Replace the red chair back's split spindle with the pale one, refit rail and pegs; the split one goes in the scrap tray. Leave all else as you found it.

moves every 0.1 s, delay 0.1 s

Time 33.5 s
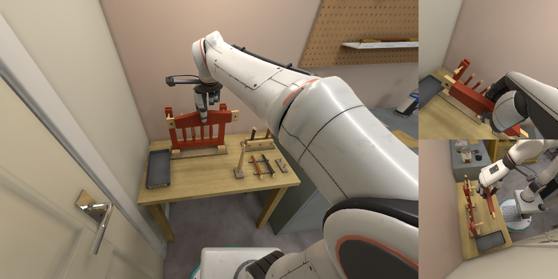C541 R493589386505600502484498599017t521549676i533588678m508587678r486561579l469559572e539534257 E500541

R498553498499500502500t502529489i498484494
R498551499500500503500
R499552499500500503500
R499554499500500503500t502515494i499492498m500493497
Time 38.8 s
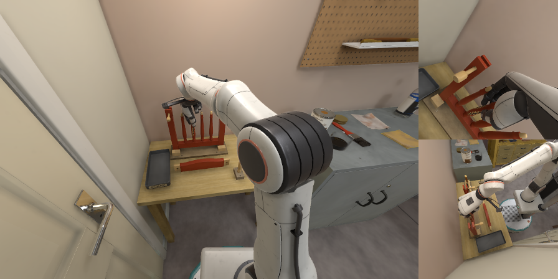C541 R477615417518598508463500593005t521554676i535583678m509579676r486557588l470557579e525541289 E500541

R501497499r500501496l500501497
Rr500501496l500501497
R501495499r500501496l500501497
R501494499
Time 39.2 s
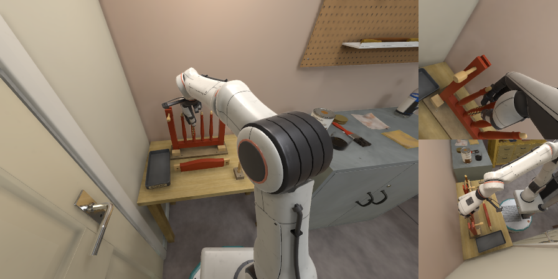C541 R477615417518598508463500593004t521555676i535583679m508577676r486558583l470558575e525541289 E500541

R501493499i495480492m500492496r499502498l500501498
R501492499
R501492499
R501493499i494480492r500502499
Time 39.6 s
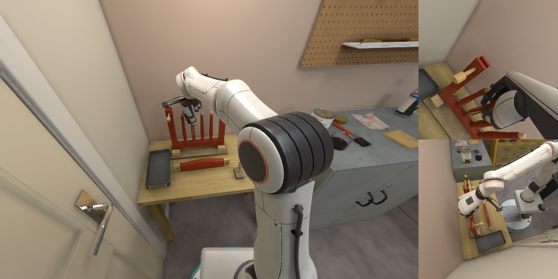C541 R477614417518598508463500593003t521555676i536583678m508577676r486560580l469559573e525541288 E500541

R501493498
R501493498
R501492499
R501492499
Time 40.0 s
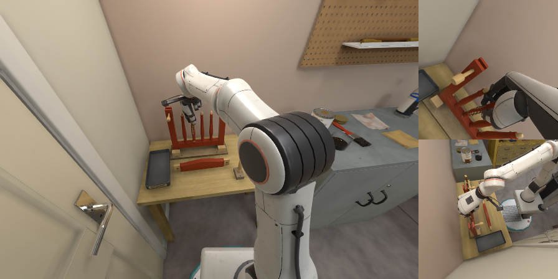C541 R477612417518598508463499593003t520555676i535583679m508577675r486561580l469559572e525540288 E500541

R501491499i495479492m500494497
R501499499
hold
hold
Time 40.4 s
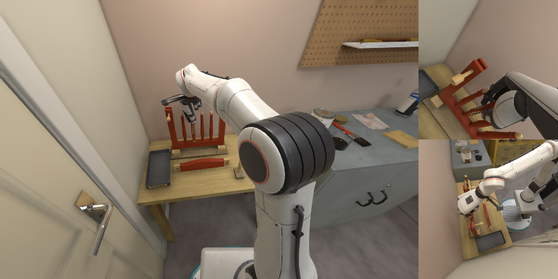C541 R477612417518598508463499593003t520555676i535583679m508577676r486561580l469559572e525540288 E500541

hold
Rt505528488i495478491
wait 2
R501498499
R501496499
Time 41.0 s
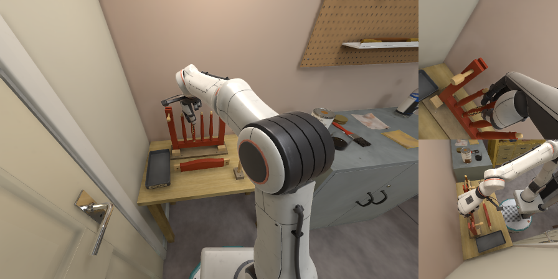C541 R477612417518598508463499593003t520556676i535583679m508577676r486561580l469559572e525540288 E500541

hold
R502494498i494477490
hold
R501493499
R501492499
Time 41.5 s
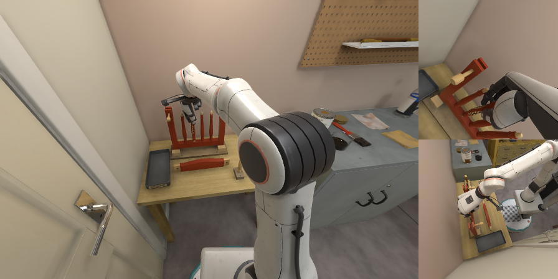C541 R478612417518598507463500593003t520556676i535583678m508577676r486561580l469559572e525540288 E500541

R501491499
R501490499
R500490499m501494497
hold
hold
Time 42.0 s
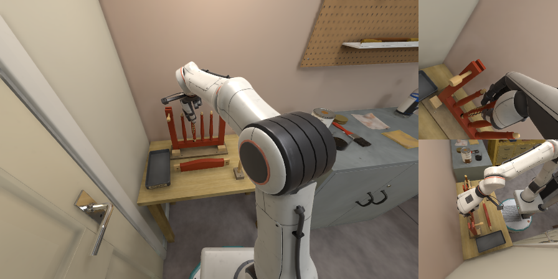C541 R477609417518598508463499593003t520556676i535583678m508577676r486561580l469559572e525540288 E500541

hold
hold
Rt506527489i494476490m500494498
Rt506526489m500495498
Rt506523491i494478491m500497499
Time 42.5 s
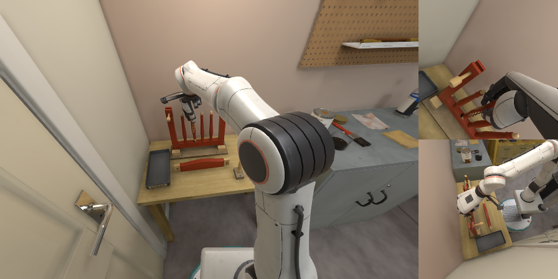C541 R477610417518598508463500593003t520556676i535583678m509577676r486561580l469559572e525540288 E500541

hold
R501494499t505518493i495482493m500499500
R501484499t505513496i497485495m501501501
R502477494t504509497i497488496m501502501
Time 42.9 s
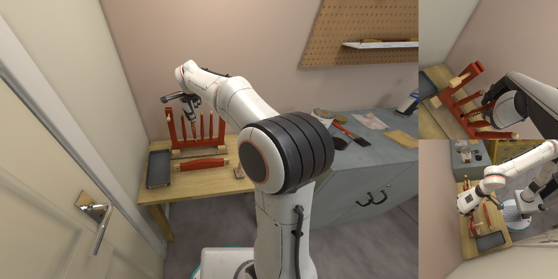C541 R477608417519598508463500593003t520555676i534584679m508577676r486561580l469559572e525540288 E500541

R504476481t504507498i497490496m501503501
R505481470500499500500t503505499i497491497m501503502
R503488464501498500500m501504502
R500496462501495499500t501505499
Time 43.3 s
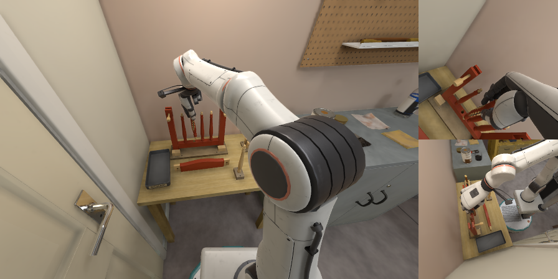C541 R478600409518598509463499593005t522554676i535585679m509578676r486561580l469559572e528538282 E500541

R495499461501489499500t501503499i498491498
R491500463502484499500l501500501
R486502466502482498500r500499501
R483504470502482498500m500499500
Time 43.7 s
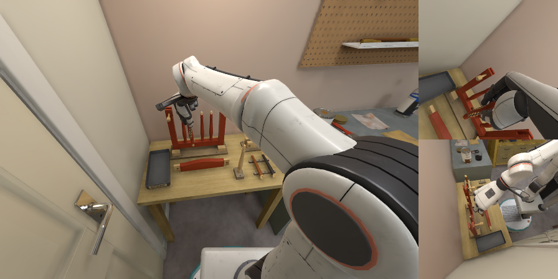C541 R475600393518597516446496584008t521552677i534583679m509581678r486561580l469559572e534535267 E500541

R480505476501483499500i499494498r500499501l501499502
R478506480501483499500r500500501
R475507484502482499500
R472508488502482499500r500500501
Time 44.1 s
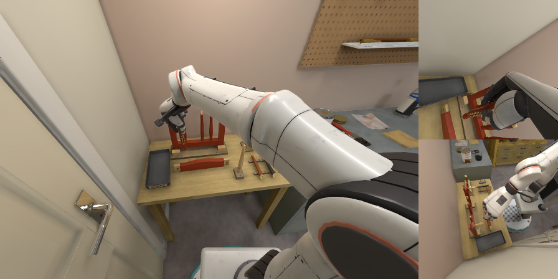C541 R466602383516596524426496567008t521552677i534583679m509581678r486560582l470558574e537534261 E500541

R469509492502482499500
R466511496502482500500
R466511498502483500500l500500501
R465511499502482500500
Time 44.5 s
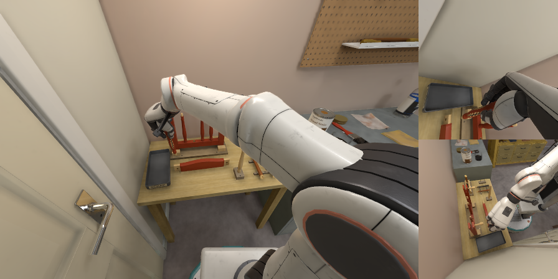C541 R451607381511594531411496545008t521552677i534583679m509581678r486560583l470558575e535534264 E500541

R466511499503482500500t501505499r500499501
R468511502503482500500
R472511506502483499500
R477512512502483499500
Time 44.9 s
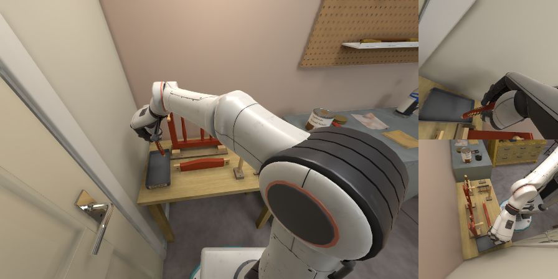C541 R437612381505593537402497520008t521552677i534583679m509581678r486559584l469558575e529536272 E500541

R482512519503482500500
R487512524503482500500
R492511527502484500500
R496510525502487500500
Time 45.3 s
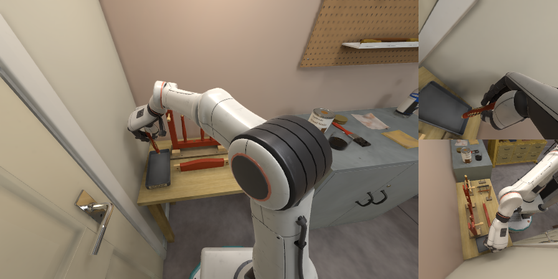C541 R429617390497591541400500494008t521552677i534583679m509581678r486559584l469558575e522540284 E500541

R499507520502490501500
R500504512501493501500
R500501505
hold
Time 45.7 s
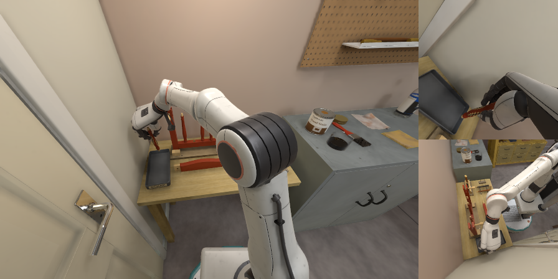C541 R427620397492591541402500480008t521552677i534583679m509581678r486559584l469558575e518544294 E500541

R501499499t502504499i499496499m500501500l501499501
Rr499500501
Ri499495498l501499502
Rm500499500r500500501
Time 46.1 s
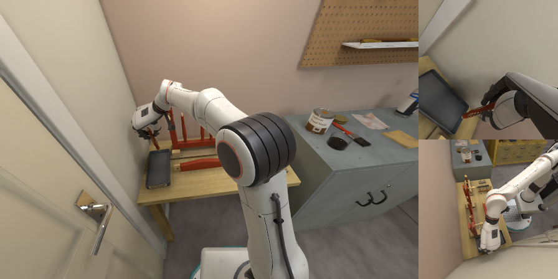C541 R427621397492591541402500480009t521552677i534583679m509582678r486559584l470557576e517544294 E500541

hold
hold
R500509500
R500520501
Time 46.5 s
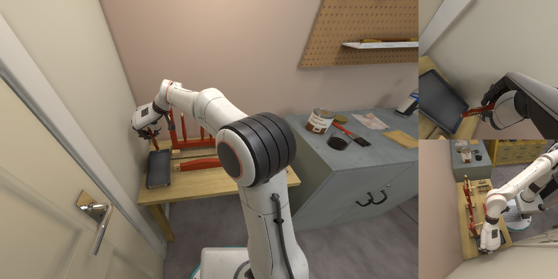C541 R427621398492591541402500480009t521551677i534582678m509581678r486559585l470557577e517544294 E500541

R500523501
R500518499
R502514494
R504511488
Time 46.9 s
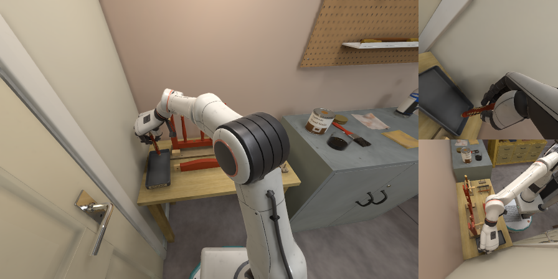C541 R427630398492591541402500480009t521551677i534582678m509581678r486559585l470557577e516546296 E500541

R506509481500500500500
R507511477
R506513476499500499500
R506515475498500499500m500500499
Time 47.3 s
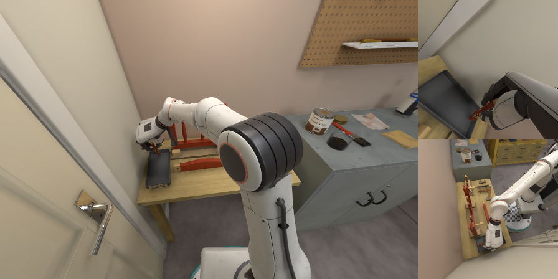C541 R429635390492591541402500480009t521551677i534582678m509581678r486559585l470557577e518543292 E500541

R506517477t501505498
R506519479498500500500m500498499l500501499
R506521482r500500499
R505522484t501506499
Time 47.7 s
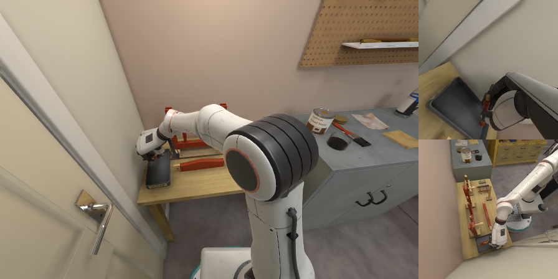C541 R431644380492592539402500480010t522551677i534582678m509582678r486559585l469557577e520541287 E500541

R505524485
R504525487498500500500
R504525491
R503525493
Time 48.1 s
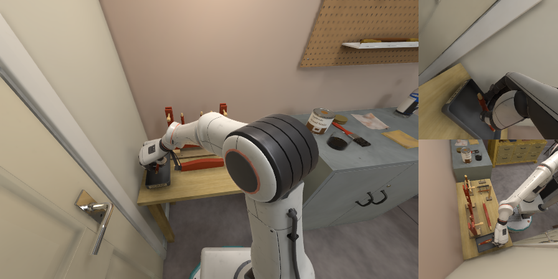C541 R433655374492592538402500480011t522549677i534582678m509581677r486559584l469558577e520541287 E500541

R503521495499500499500
R502515497
R501508499
R501502499
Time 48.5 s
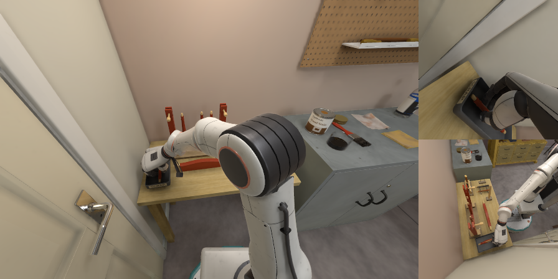C541 R433663373493593537402501480012t522549678i534582678m509582677r486559584l469558577e518542289 E500541

hold
hold
R501497499t500506498i499497499m500499500
R501493499t500502500i500499500m500499500
R501484500t500499500i500501500m500501500
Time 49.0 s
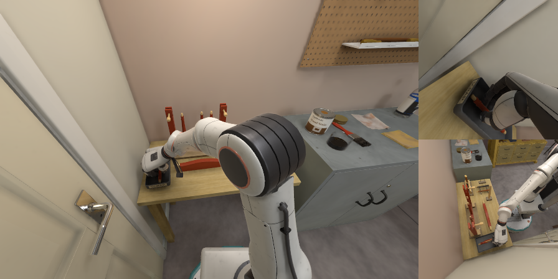C541 R433663373493593537402501480012t521548678i534582678m509582678r486559584l469558577e518542289 E500541

R501474500t500499500i500501500
R504463500t500498500i500502500m500502500
R509456499499502501500t500498500i500503500m500503500
R521456500497508502500t500495500i500505500m500506500r500499502l500499502
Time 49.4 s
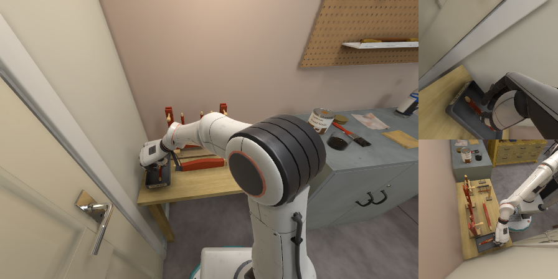C541 R435650373493593537402500481016t521546678i534584679m509584678r486559584l469558577e521540285 E500541

R532462500496514502500t500492499i500509500m500511500r500498504
R538464501495516502500t500492499i499509499r500499507l500500502
R540466500495517502500t500496499r500499506l501500502
R541466501495517501500i500502500r500500503l500500502
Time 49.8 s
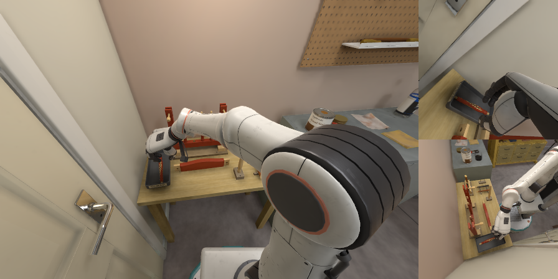C541 R448634373496594533400496501035t521538677i534594678m509594678r486557590l469557579e530536274 E500541

R541467500496516501500r500500502l500500502
R541467501496517501500l500500502
R542467501495517502500l501500502
R541469501495516502500l501500502
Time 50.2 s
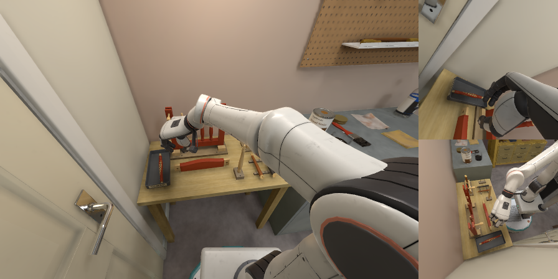C541 R466619373500596527404493526036t521538677i534595678m509595678r486557593l469557582e538534260 E500541

R543469501495517501500l500499502
R545473501495517501500
R546476502495517501500l500499501
R549479502495518501500
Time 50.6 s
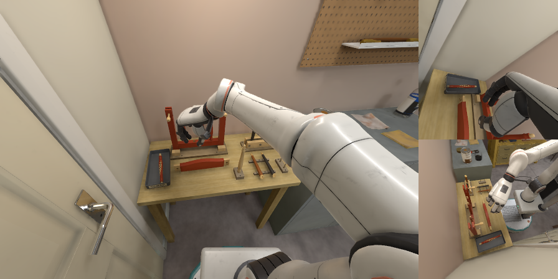C541 R485607373502598520414491550036t521538677i534595678m509595678r486557593l469556584e541535250 E500541

R549483501495518501500l501500501
R551487501495518501500
R552491502495517501500
R552495502495517501500
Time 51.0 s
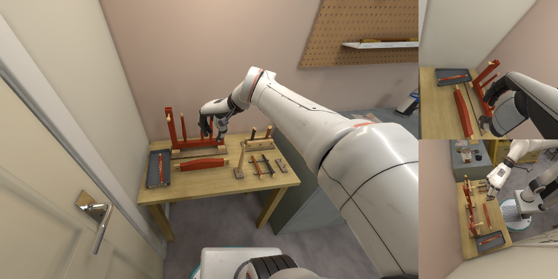C541 R506600373502599512430493571036t521538677i534595678m509595678r486557593l470556585e540536242 E500541

R552498502495517501500
R553501502495517501500
R549505502495516501500
R539512501496513500500
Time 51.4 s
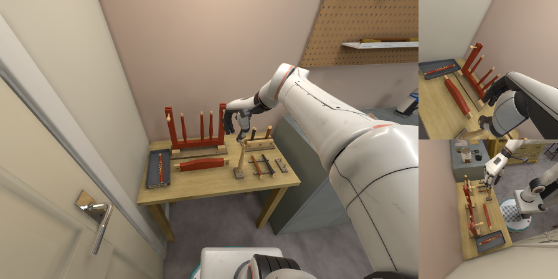C541 R529600373500600504451496587036t521538677i534595678m509595678r486557593l470556585e536536241 E500541

R529519500498509499500
R517526500499505499500
R509530500
R504527500
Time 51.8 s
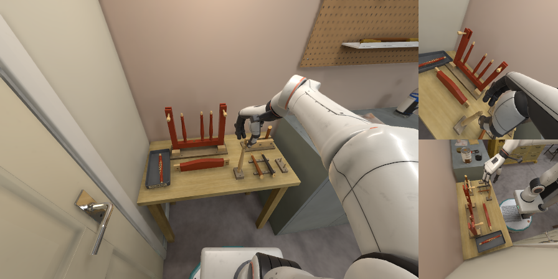C541 R539609373499600501461499592036t521538677i534595678m509595678r486557593l470556585e535536243 E500541

R501520500
R500511500
hold
hold
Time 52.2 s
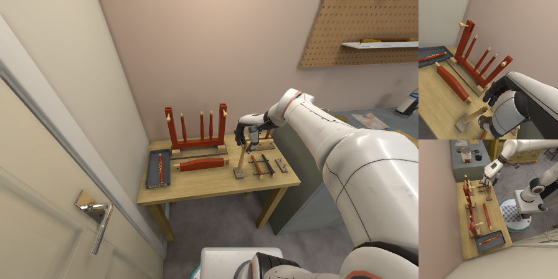C541 R540617373500600501461499592036t521538677i534595678m509595678r486557593l470556585e535536244 E500541

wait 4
R500500500
hold
hold
hold
R500503499t500505500i500494500m499495500
R500507499
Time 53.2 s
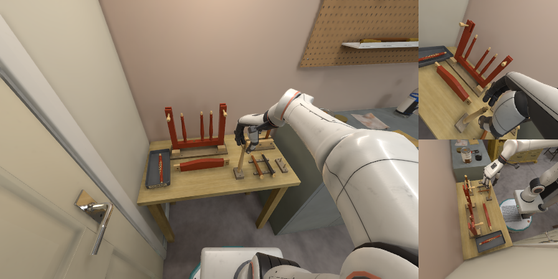C541 R540617373500600501461499592035t521538677i534595678m509595678r486557593l470556585e535536244 E500541

R499508499t500505500i500494500m500495500
R499507499499500500500t500504500i500494500m500495500
R500504499t500504500i500494500m500495500
Rt500504500i500494500m500495500
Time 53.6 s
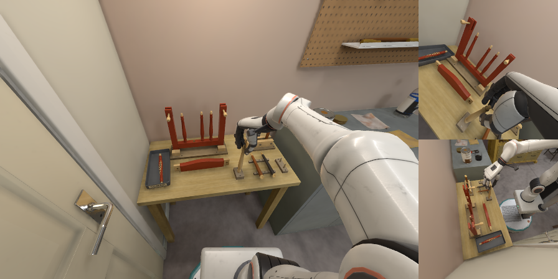C541 R539620373500600500461500592020t521545677i534586678m509587678r486557593l470556585e535535245 E500541

Rt500504500i500494500m500495500
Rt500504500i500494500m500495500
Rt500504500i500494500m500495500
Rt500505500i499494499m500495500
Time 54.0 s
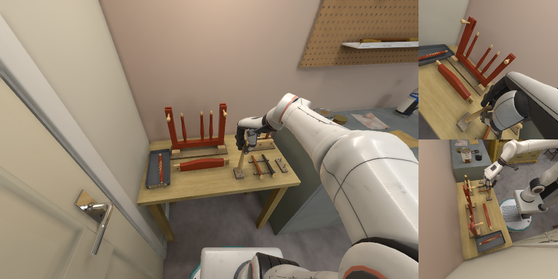C541 R539620373500600500461500592009t522549677i534579679m509581678r486557593l470556585e535535245 E500541

Rt500499500i499499499m500495500
Rt500504499i499497499m500499499
Rt501510497i499495499m500498498r500500497l500500497
Rt501512497i499494499m500498498r500500496l501500496
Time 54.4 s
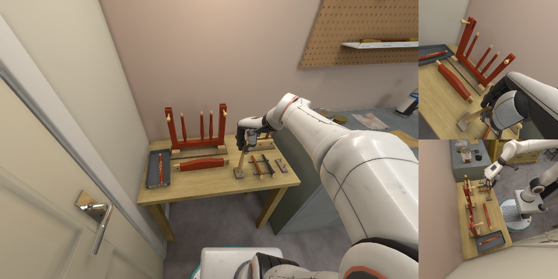C541 R539620373500600500461500592006t521550677i534576678m509578678r486557593l470556585e535535245 E500541

Rm500496498r500500496
Rt501511497i499494498m500495498r500500496l501501496
Rr500500496
Rm499494498r499501496l501501497
